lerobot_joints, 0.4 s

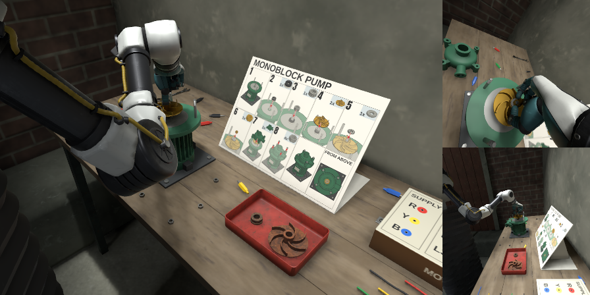R joints 11 31 103 29 -76 4, 493 -380 199, -1 -1 -100, 100 4 -1, 8, tips 18 30 106, 19 64 108, 6 43 67, -9 40 59, -21 40 54. Torso joints 443. Base. Camera -315 -438 592, 82 -9 -57, -12 -99 -1
{"j1.pos": 11.3, "j2.pos": 30.9, "j3.pos": 102.9, "j4.pos": 29.4, "j5.pos": -76.0, "j6.pos": 4.4, "grip.pos": 8, "thumb_x.pos": 18.4, "thumb_y.pos": 30.4, "thumb_z.pos": 106.1, "index_x.pos": 18.7, "index_y.pos": 64.0, "index_z.pos": 107.8, "middle_x.pos": 6.2, "middle_y.pos": 43.1, "middle_z.pos": 66.6, "ring_x.pos": -9.3, "ring_y.pos": 40.4, "ring_z.pos": 58.8, "little_x.pos": -21.1, "little_y.pos": 39.8, "little_z.pos": 53.8, "t1.pos": 442.8, "forward.pos": 0.0, "left.pos": 0.0, "turn_left.pos": 0.0}

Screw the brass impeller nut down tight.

{"j1.pos": 21.9, "j2.pos": 37.4, "j3.pos": 87.9, "j4.pos": 63.9, "j5.pos": -85.0, "j6.pos": -45.7, "grip.pos": 1, "thumb_x.pos": 17.4, "thumb_y.pos": 35.4, "thumb_z.pos": 106.1, "index_x.pos": 18.9, "index_y.pos": 57.9, "index_z.pos": 107.8, "middle_x.pos": 6.2, "middle_y.pos": 44.1, "middle_z.pos": 74.6, "ring_x.pos": -10.3, "ring_y.pos": 40.4, "ring_z.pos": 65.8, "little_x.pos": -21.1, "little_y.pos": 38.8, "little_z.pos": 59.8, "t1.pos": 442.8, "forward.pos": 0.0, "left.pos": 0.1, "turn_left.pos": 0.0}
